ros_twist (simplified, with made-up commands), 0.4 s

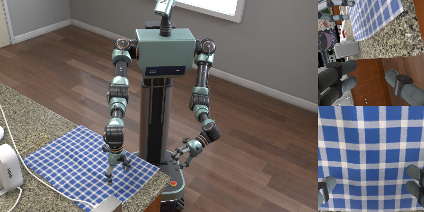R 697 -310 968, 2 4 -100, -72 69 2, 91, tips 0 -55 146, 12 53 147, -12 54 147. L 691 -43 998, 43 -81 -40, -4 42 -90, 36, tips 0 27 145, 12 -26 147, -12 -26 147. Camera 1742 -362 2061, -81 17 -56, 17 98 6

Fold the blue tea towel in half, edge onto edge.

right_twist: {linear: {x: 0.001, y: -0.003, z: 0.001}, angular: {x: 0.00, y: 0.00, z: -0.04}}
right_gripper: {position: 0.092}
right_thumb: {thumb_x: 0.000, thumb_y: 0.000, thumb_z: 0.000}
right_index: {index_x: 0.000, index_y: 0.000, index_z: 0.000}
right_middle: {middle_x: 0.000, middle_y: 0.000, middle_z: 0.000}
left_twist: {linear: {x: 0.000, y: 0.000, z: 0.000}, angular: {x: 0.00, y: 0.00, z: 0.00}}
left_gripper: {position: 0.036}
left_thumb: {thumb_x: 0.000, thumb_y: 0.000, thumb_z: 0.000}
left_index: {index_x: 0.000, index_y: 0.000, index_z: 0.000}
left_middle: {middle_x: 0.000, middle_y: 0.000, middle_z: 0.000}
